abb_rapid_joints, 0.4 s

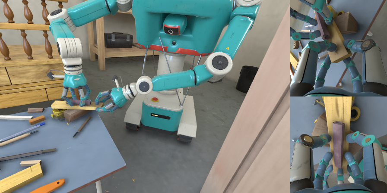R joints 52 65 -44 105 -117 80 77, 486 -334 339, 0 1 -100, -86 50 0, 40, tips 0 -27 123, 27 0 123, 0 26 123, -26 0 123. L joints 70 -1 -73 59 -150 17 -77, 461 -254 320, 25 -82 -51, -96 -29 -1, 31, tips 0 22 123, 14 0 120, 0 -23 122, -16 0 121. Torso joints 34. Camera 940 26 669, -87 -16 -47, -23 97 9
T_ROB_R: MoveAbsJ [51.7,64.8,-44.3,105.1,-116.9,79.9,77.2], vmax, fine, tool0;
T_ROB_R: g_MoveTo 39.7;
T_ROB_R: Set_thumb [0.0,-26.7,122.9];
T_ROB_R: Set_index [26.7,0.0,122.8];
T_ROB_R: Set_middle [0.0,26.4,123.1];
T_ROB_R: Set_ring [-26.4,0.0,123.0];
T_ROB_L: MoveAbsJ [70.2,-1.4,-72.9,58.7,-150.2,16.7,-76.7], vmax, fine, tool0;
T_ROB_L: g_MoveTo 31.3;
T_ROB_L: Set_thumb [0.0,22.2,122.7];
T_ROB_L: Set_index [14.0,0.0,119.6];
T_ROB_L: Set_middle [0.0,-22.6,122.4];
T_ROB_L: Set_ring [-16.4,0.0,120.9];
Set_torso [34.0];

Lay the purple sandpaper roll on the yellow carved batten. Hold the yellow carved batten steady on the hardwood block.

T_ROB_R: MoveAbsJ [53.5,68.5,-41.4,110.2,-112.5,84.1,78.9], vmax, fine, tool0;
T_ROB_R: g_MoveTo 38.4;
T_ROB_R: Set_thumb [0.0,-26.5,122.9];
T_ROB_R: Set_index [25.7,0.0,123.0];
T_ROB_R: Set_middle [0.0,26.2,122.8];
T_ROB_R: Set_ring [-26.3,0.0,122.8];
T_ROB_L: MoveAbsJ [70.2,-1.5,-72.9,58.7,-150.2,16.8,-76.7], vmax, fine, tool0;
T_ROB_L: g_MoveTo 16.3;
T_ROB_L: Set_thumb [0.0,12.9,119.2];
T_ROB_L: Set_index [12.8,-1.0,119.0];
T_ROB_L: Set_middle [0.0,-9.6,116.7];
T_ROB_L: Set_ring [-12.4,-1.0,119.4];
